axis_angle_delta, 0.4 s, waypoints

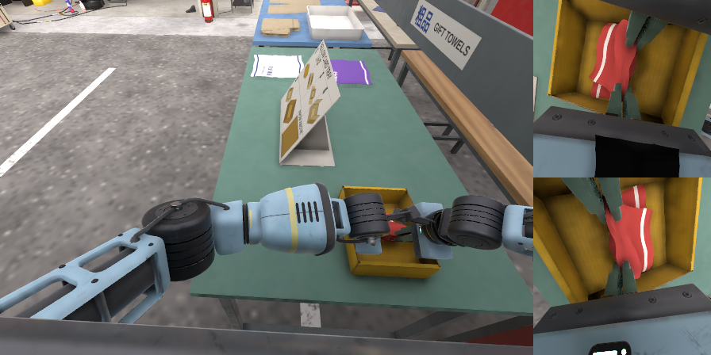R 447 -317 854, 37 9 -93, 93 0 37, 4. L 450 -233 855, 34 -37 -87, -93 0 -36, 5. Base. Camera 142 4 1396, 66 3 -75, 5 -100 0

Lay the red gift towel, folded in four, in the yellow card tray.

right position: -1.4 -0.1 -1.1; rotation: 0.64 0.69 0.34 1.7; gripper: 0.0
left position: -1.5 -0.1 -1.3; rotation: 0.75 0.65 0.13 1.9; gripper: 0.0
base: 0.0 0.0 0.0
